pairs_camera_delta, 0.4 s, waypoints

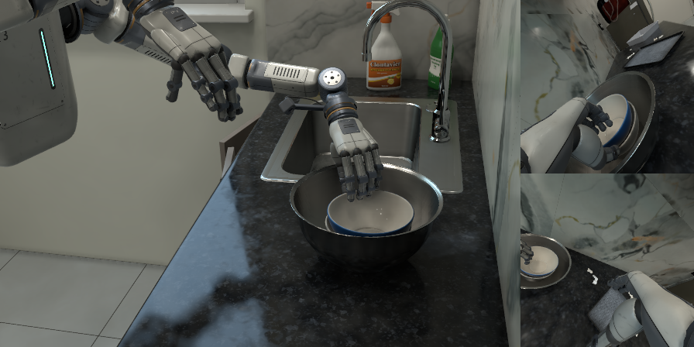R -84 -105 906, 6 88 46, 82 23 -53, 96, tips 15 -12 123, 21 106 124, 4 106 125, -13 107 122, -28 104 102. L 170 34 1185, 12 98 17, -15 -15 98, 33, tips 15 -22 124, 21 -69 126, 4 -69 125, -13 -69 122, -28 -71 109. Camera 694, -6 -88 -46

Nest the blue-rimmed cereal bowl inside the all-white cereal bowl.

R: position x=+0 y=+0 z=+0 | L: position x=-9 y=-76 z=-19 rotation rx=-0.2 ry=-0.2 rz=+0.4 grip=+14 thumb thumb_x=+0 thumb_y=+5 thumb_z=-1 index index_x=+0 index_y=-8 index_z=+0 middle middle_x=+0 middle_y=-9 middle_z=+0 ring ring_x=+0 ring_y=-9 ring_z=+0 little little_x=+1 little_y=-10 little_z=+0
